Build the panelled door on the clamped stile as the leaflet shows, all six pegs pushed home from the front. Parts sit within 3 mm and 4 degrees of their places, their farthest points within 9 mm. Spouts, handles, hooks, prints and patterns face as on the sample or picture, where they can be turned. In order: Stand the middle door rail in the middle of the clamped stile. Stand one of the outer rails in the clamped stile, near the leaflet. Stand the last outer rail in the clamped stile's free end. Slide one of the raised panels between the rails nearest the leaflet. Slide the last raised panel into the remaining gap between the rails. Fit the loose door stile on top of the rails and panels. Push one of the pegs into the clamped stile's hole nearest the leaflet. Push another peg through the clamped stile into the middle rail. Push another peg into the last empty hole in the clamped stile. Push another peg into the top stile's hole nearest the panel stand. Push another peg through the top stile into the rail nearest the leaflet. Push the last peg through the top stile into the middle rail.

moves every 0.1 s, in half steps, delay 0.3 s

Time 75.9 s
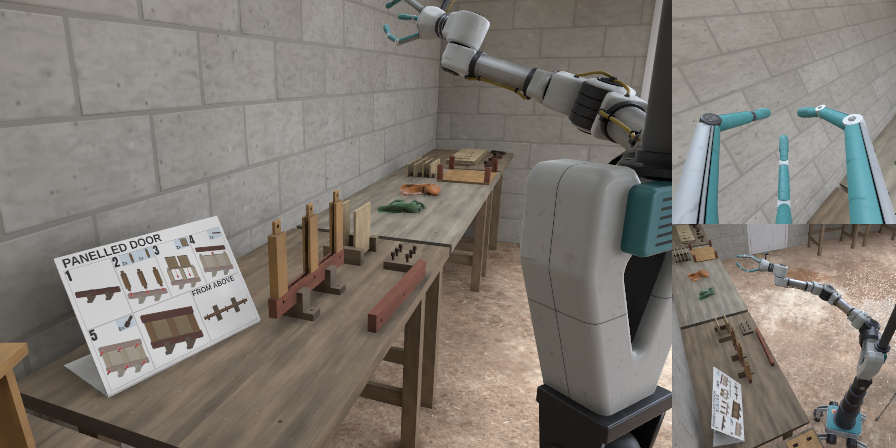C516 R539457631446481582536582543047t500470700i526515699m474515700e630510508

R519568510467510507500e513500500
R525598510454512508500
R526634506441514506500
R532668494430518502500
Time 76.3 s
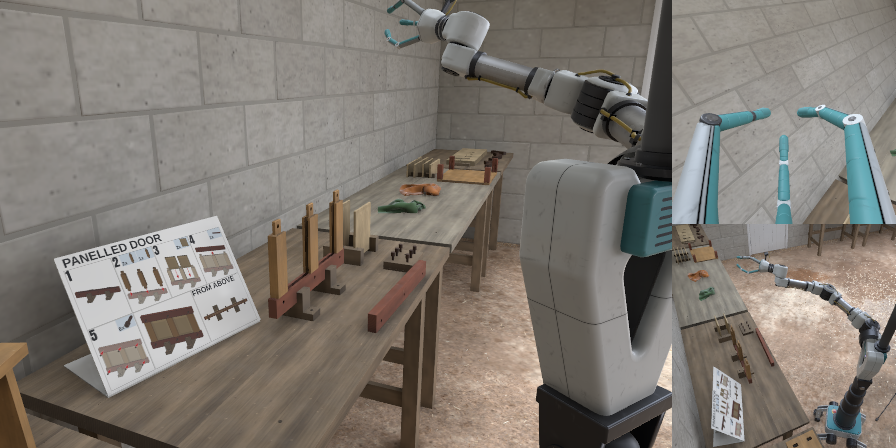C516 R541463633449488585535588533047t500470700i526515699m474515700e632509507

R535704473421518497500e534492494
R538736446411520492500e536490493
R543758412403518483500e539492490
R552766376400516476500e539492490
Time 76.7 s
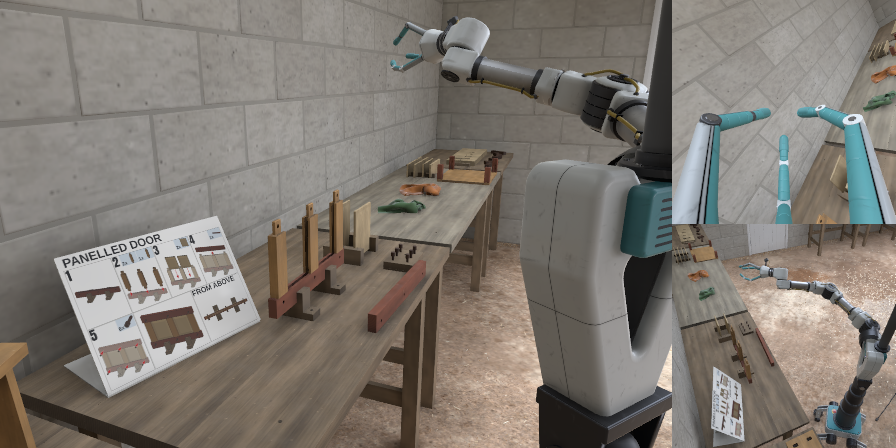C516 R546485634456512589533594504047t500470700i526515699m474515700e635509507

R560762343397512470500e536494490
R570746315399510466500e535496491
R576718297404506462500e531492490
R580684289408502461500e526496491
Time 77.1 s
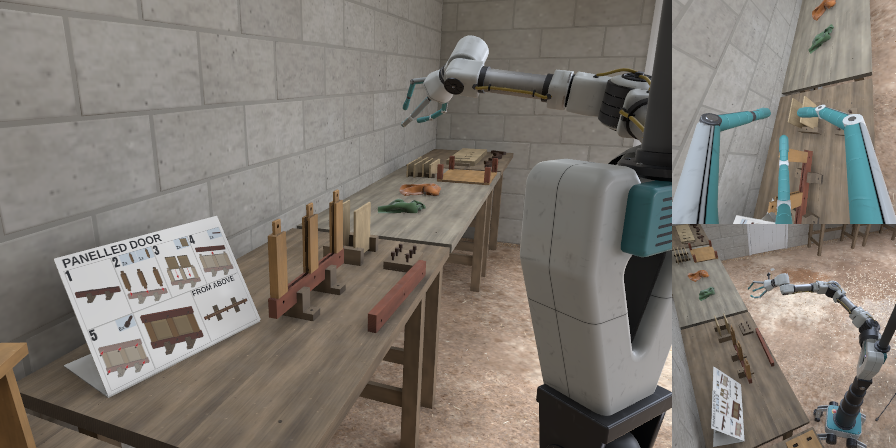C516 R554530620467559574538580454047t500470700i526515699m474515700e643508505

R579646297418500463500e520496493
R572608317429498466500e515498495
R561574347442496473500e513500497
R547546386458496478500e507504499
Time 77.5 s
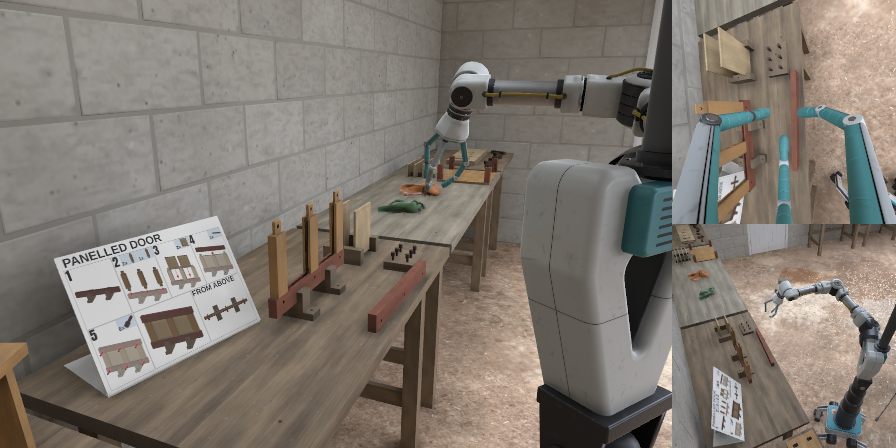C516 R567568586484593534547538420047t500470700i526515699m474515700e650507503

R530526427473498487500e503504500
hold
hold
hold
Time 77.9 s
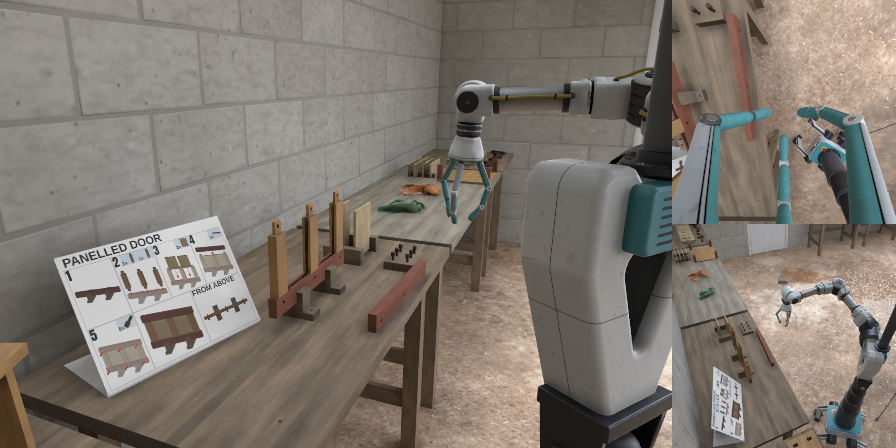C516 R578582559499600503552503415047t500470700i526515699m474515700e654507501

hold
hold
hold
hold
R499498498
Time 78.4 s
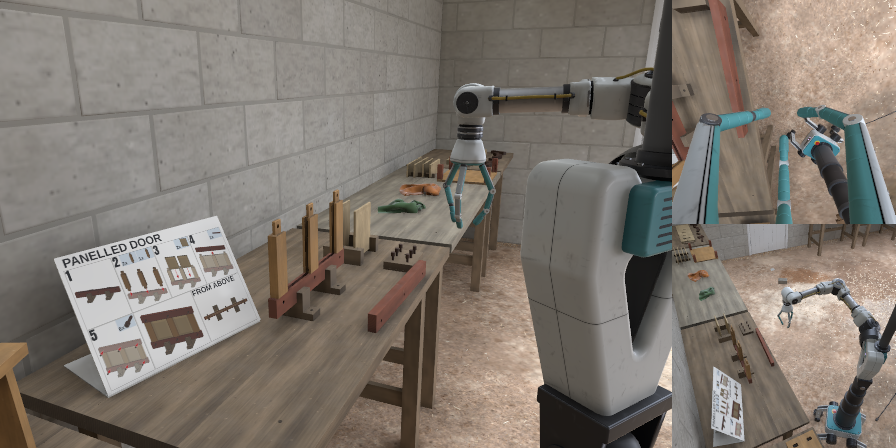C516 R579583557500600500552500414047t500470700i526515699m474515700e653507502

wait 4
B502497502
B505491506
R500498500 B508483510
B511477513
B514471516
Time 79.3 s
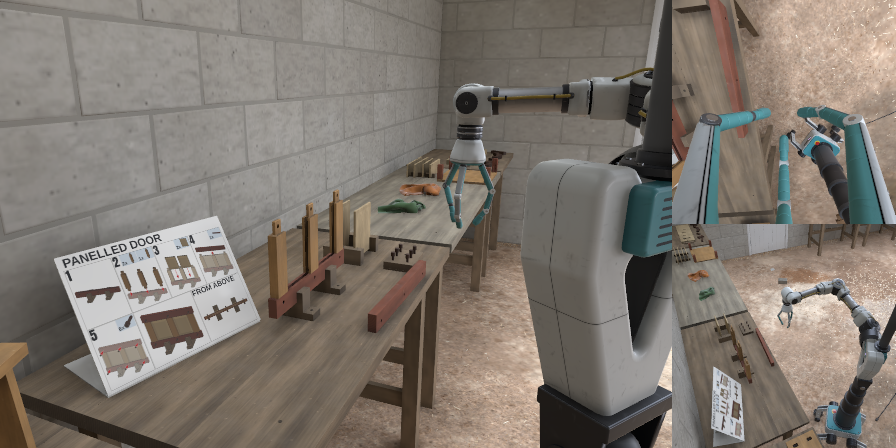C516 R579582557500600500552500415047t500470700i526515699m474515700e653507502

B517466520
B520461523
B523457526
B525453529
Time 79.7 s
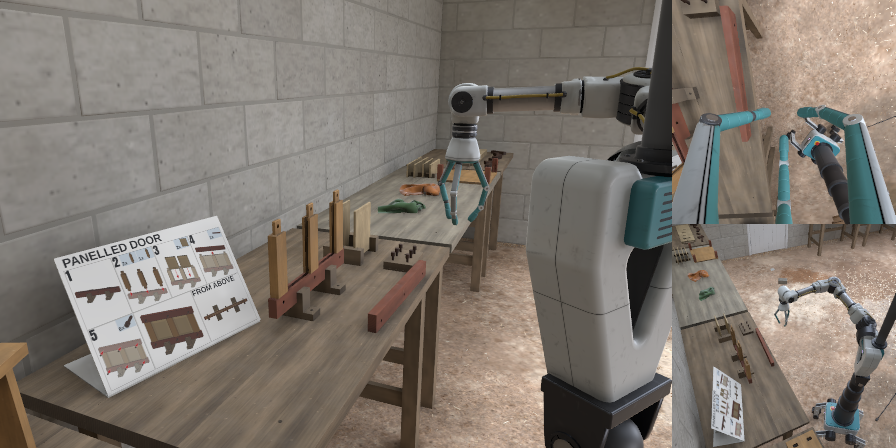C516 R578582566500600500555500416047t500470700i526515699m474515700e655507513

B527449531
B529445533
B531442535
B532440537
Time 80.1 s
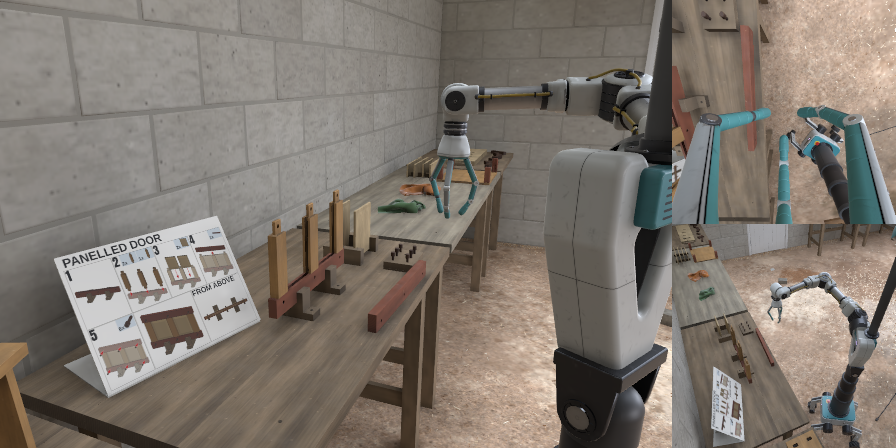C516 R575583583500600500561500421047t500470700i526515699m474515700e655507536

B533438538
B534436538
B534435538
B534435539
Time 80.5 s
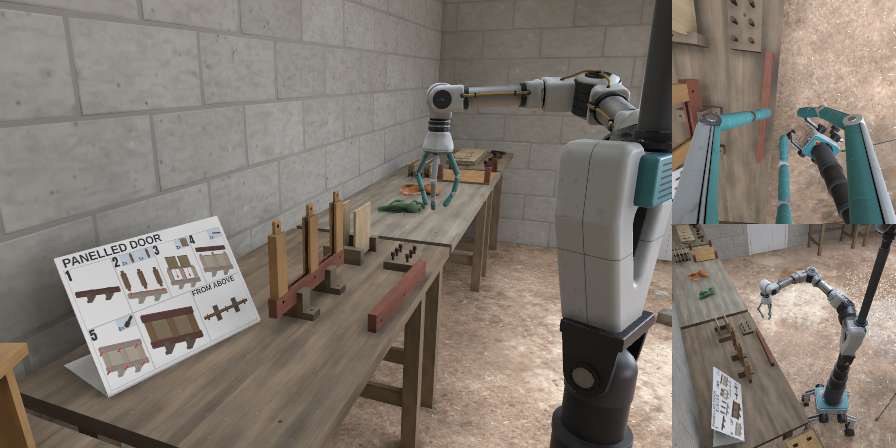C516 R569583605500600500569500428047t500470700i526515699m474515700e653507567

B534436539
B534437538
B533439537
B532441536
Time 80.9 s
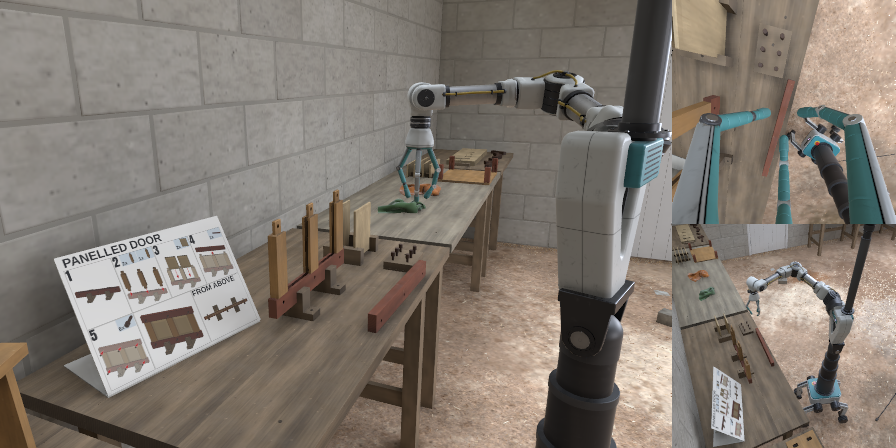C516 R559583629500600500577500436047t500470700i526515699m474515700e647507601

B530443534
B528446532
B526450530
B524454528
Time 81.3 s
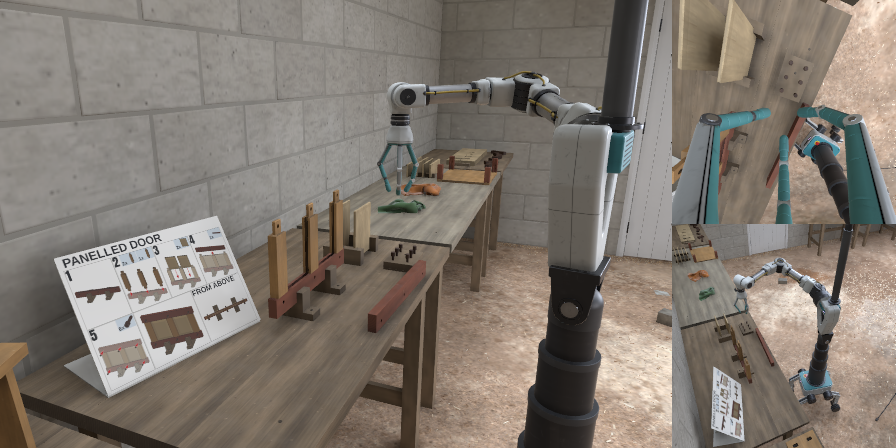C516 R545583654500600500585500447047t500470700i526515699m474515700e635507641

B521459525
B519464522
B516469519
B513474515
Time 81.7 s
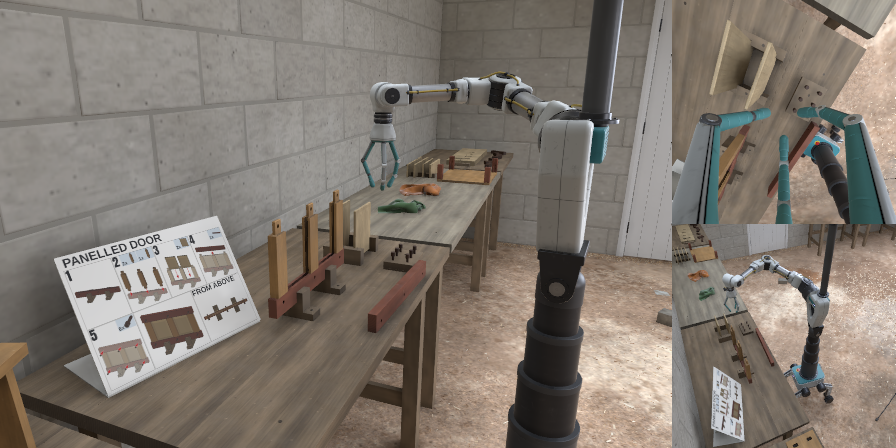C516 R535583669500600500589500453047t500470700i526515699m474515700e627507659

B510480512
B507486508
B503492504
hold
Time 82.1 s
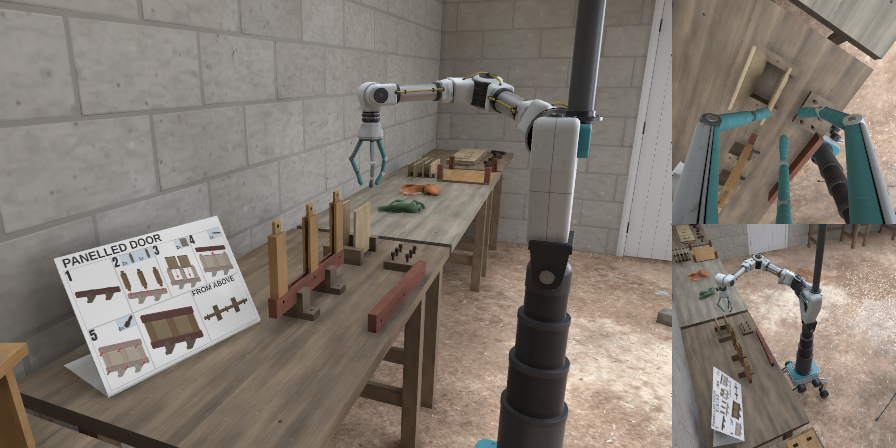C516 R527583678500600500591500459047t500470700i526515699m474515700e619507674

hold
hold
hold
hold
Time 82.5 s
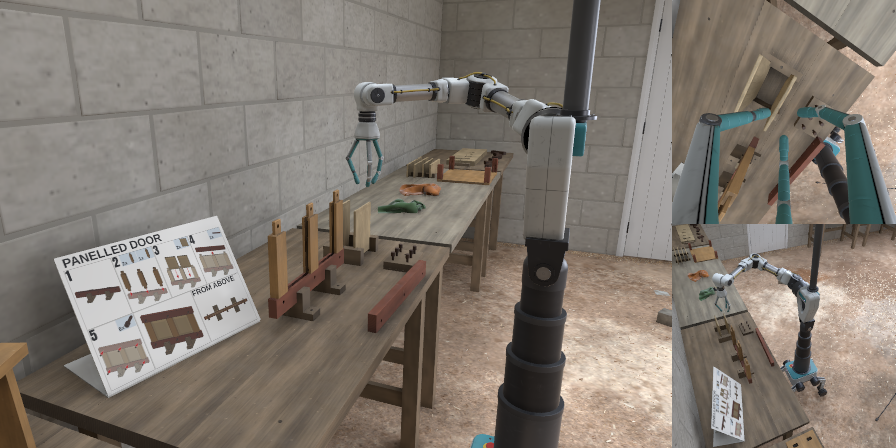C516 R525583681500600500592500460047t500470700i526515699m474515700e617507678

hold
hold
hold
hold
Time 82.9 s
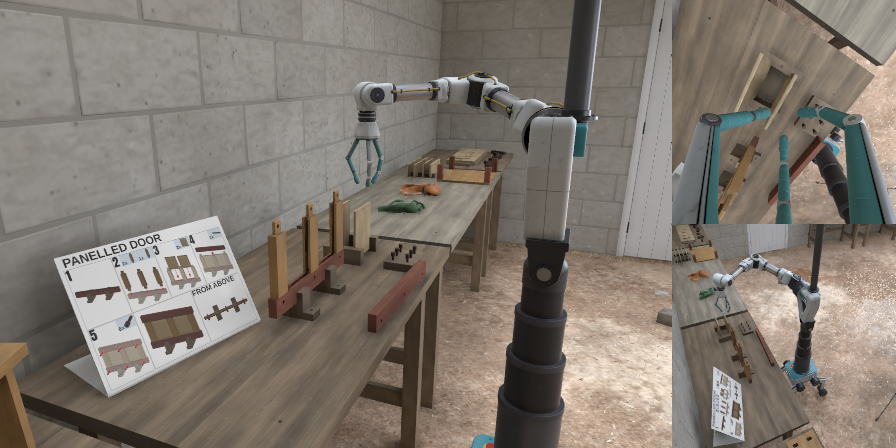C516 R525583681500600500592500460047t500470700i526515699m474515700e617507678

R500510497
R499524498
R496546498
R494560500
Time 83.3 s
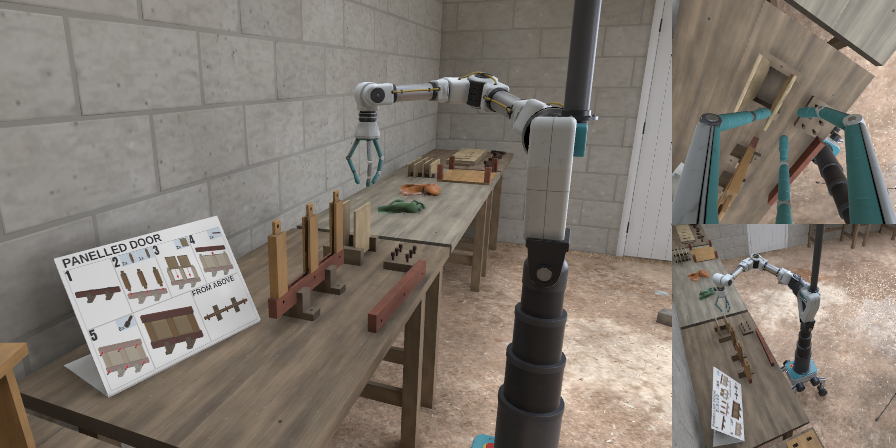C516 R525583681500600500592500460047t500470700i526515699m474515700e618507679

R494570500
R493574498e486528502
R496574498e486528502
R496572498500498500500e487524500
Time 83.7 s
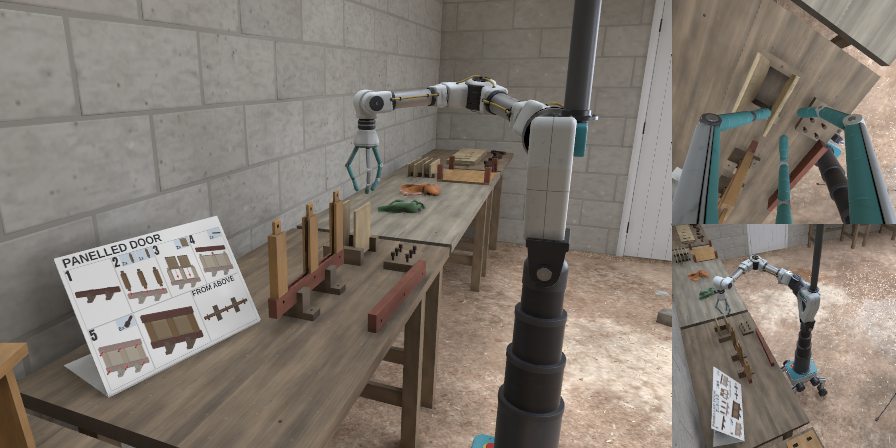C516 R524592681500600500592500460047t500470700i526515699m474515700e616511679

R499570498
R500566497
R502556496
R502540496
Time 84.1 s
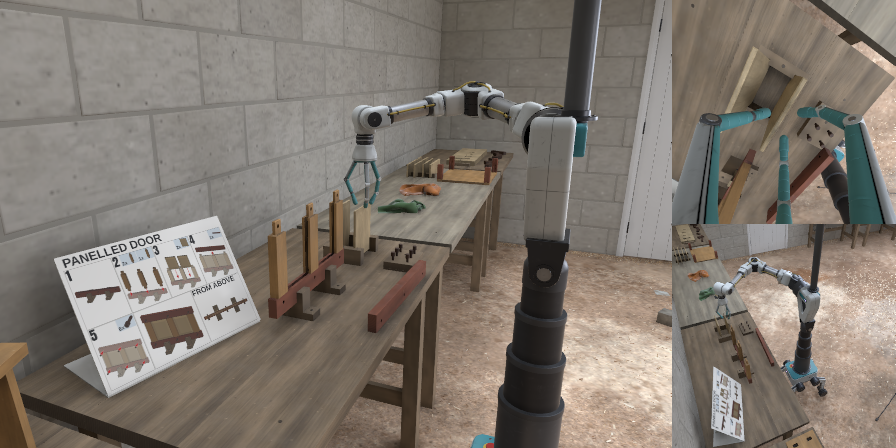C516 R523603682500600500592500461047t500470700i526515699m474515700e614514679

R502524496
hold
hold
Rt500503500i498499500m503499500
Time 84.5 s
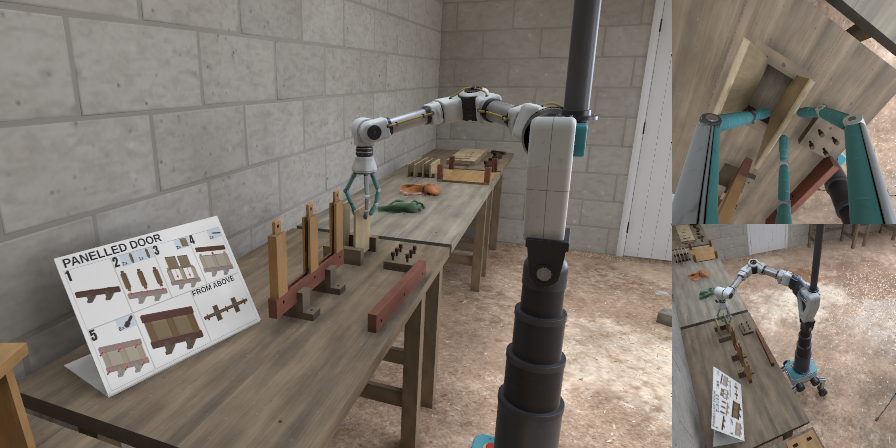C516 R523612682500600500592500461047t500470700i526515699m474515700e613518679

Rt500509500i493496500m508496500
Rt500512500i490494500m511494500
Rt500512500i490494500m510494500
Rt500511500i490494500m510494500
